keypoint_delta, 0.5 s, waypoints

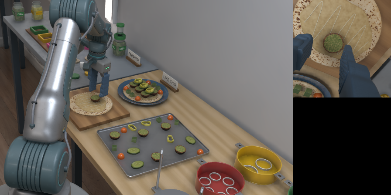R -141 787 1339, -7 100 5, -76 -9 64, 46. Base. Camera 868, 5 52 85, 100 -9 0

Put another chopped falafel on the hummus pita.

R670488426499501499499501499 B500500500
